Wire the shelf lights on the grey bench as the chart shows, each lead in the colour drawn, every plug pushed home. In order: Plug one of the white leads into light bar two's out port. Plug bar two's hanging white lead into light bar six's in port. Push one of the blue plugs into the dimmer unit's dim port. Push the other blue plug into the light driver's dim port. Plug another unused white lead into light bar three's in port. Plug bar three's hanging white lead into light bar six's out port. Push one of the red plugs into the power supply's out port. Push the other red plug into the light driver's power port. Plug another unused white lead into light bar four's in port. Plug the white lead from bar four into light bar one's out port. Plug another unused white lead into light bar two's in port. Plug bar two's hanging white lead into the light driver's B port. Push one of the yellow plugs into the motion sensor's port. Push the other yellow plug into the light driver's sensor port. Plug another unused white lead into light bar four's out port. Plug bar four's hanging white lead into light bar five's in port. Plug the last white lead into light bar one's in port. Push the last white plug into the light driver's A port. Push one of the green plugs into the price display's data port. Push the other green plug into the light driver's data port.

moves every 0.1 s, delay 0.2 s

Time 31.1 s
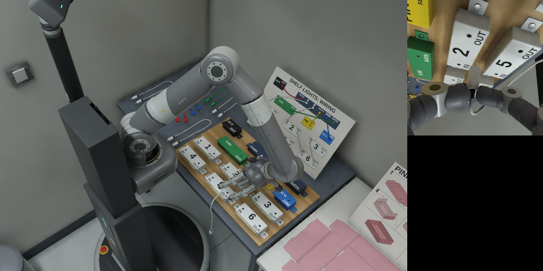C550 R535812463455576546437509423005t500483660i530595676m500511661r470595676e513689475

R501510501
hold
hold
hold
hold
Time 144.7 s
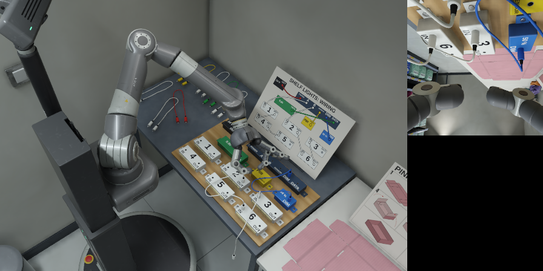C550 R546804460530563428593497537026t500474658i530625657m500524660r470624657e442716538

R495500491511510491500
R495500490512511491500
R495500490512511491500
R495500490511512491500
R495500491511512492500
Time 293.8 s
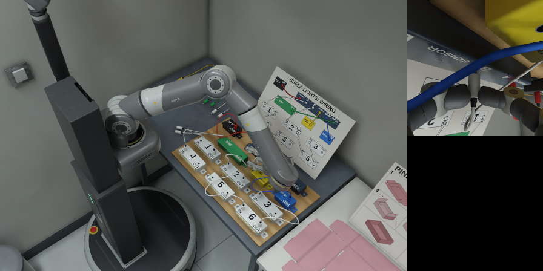C550 R570825492505564577400498508006t500483658i530595676m500513660r470608670e511719492

R500509502
hold
hold
R499504501
R499503501m500475484
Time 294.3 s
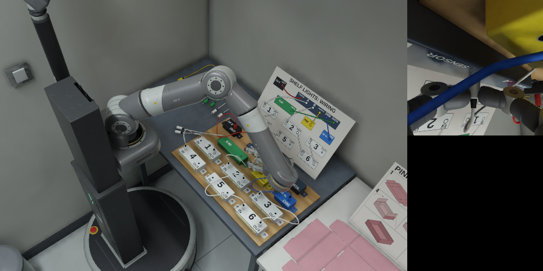C550 R570826492505564577400498508006t500483658i530595676m500513660r470608670e511720492

Rt500511493i500507497m500482488r500504497
R500502501t500502498i500520489m500496496r500511491
Rt500496500i500522486m500506500r500510492
Rt500495500i500522484m500507500r500511491
Rt500495501m500508501r500509493
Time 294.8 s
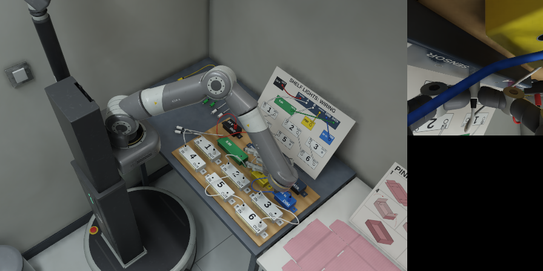C550 R570826492505564577400498508008t500482657i530611667m500514659r470616664e511720492

Rm500504501
Rt500499500m500501500
hold
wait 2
R500491497t500498500m500501500
R500483494t500496500m500504500
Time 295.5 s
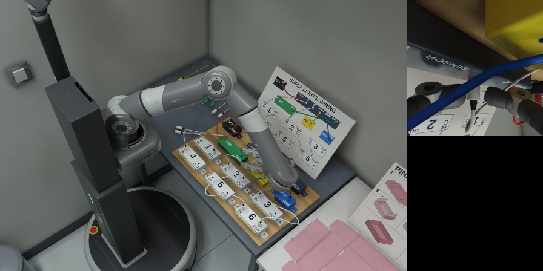C550 R570827492505564577400498508019t500478658i530624657m500520660r470625657e512720492

R501482491t500488501m500512500
R503486491t500483506m500520510
R505488491t500479515m500520516
R506488491t500481517m500514514
R506488491t500487512m500510509
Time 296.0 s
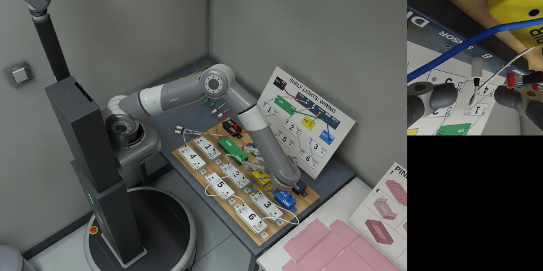C550 R571819487505564577400498508054t500462664i530625657m500539670r470625657e509716490

R506490490t500494505
R509490489
R511490489m500501500
R515490488
R518489487t500499500
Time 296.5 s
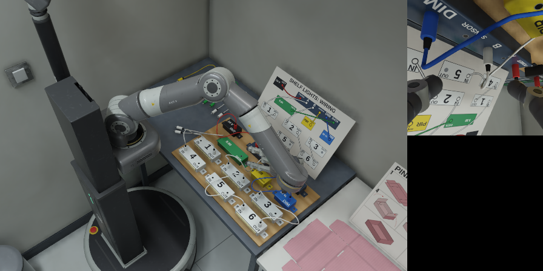C550 R576812482505564577400498508077t500449676i530625657m500549678r470625657e509716484

R520490486t500499500
R522491486
R522491486
R522491486
R522491487
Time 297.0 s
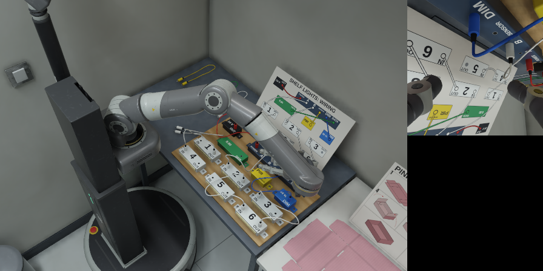C550 R587807474504564577400497508078t500448676i530625657m500550678r470625657e511723474

R521491487t500504498m500496498
R520492488t500510490m500488486
R517493489t500512485m500488485
R509496494t500512484m500488486
Rt500510489m500489493
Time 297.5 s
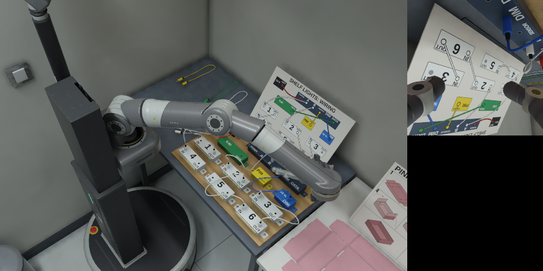C550 R598802467504564576400497508057t500457668i530625657m500538667r470625657e512736463

Rm500489497
Rt500504498m500494499
Rt500502501m500495500
R500498500t500504502m500495500
R500493500t500507502m500496500e501495501
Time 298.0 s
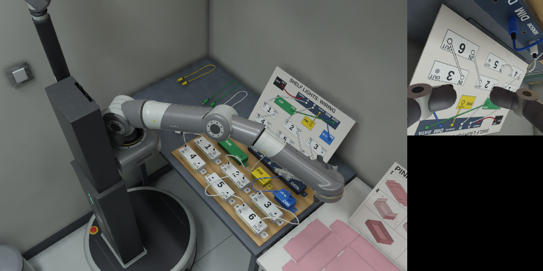C550 R599802466505564577400498508034t500468656i530625657m500526660r470625657e512737462

R500487500t500504500i500499501m500498499r500499501e501488501
R500482501t500508497i500494505m500491495r500496503e500482501
R500478500t500501500i500501500m500499500r500499500e499479500
R500474500t500503499i500498502m500493498r500499501e499477500
R500477500t500507497i500493505m500489495r500493505e500478500
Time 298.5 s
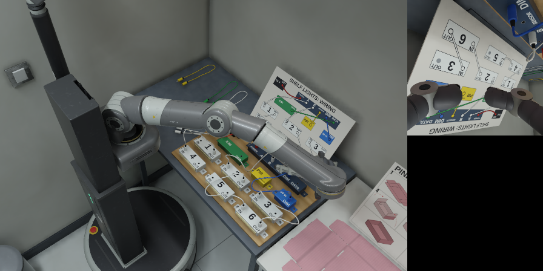C550 R599794466505564577400498508018t500476657i530622659m500517658r470622659e512730463

R500479500t500501501i500502499m500504502r500502499e500479500
R500480500e500479500
R500478500t500497502e500478500
R499478500e500478500
R500478500m500501500e500478500
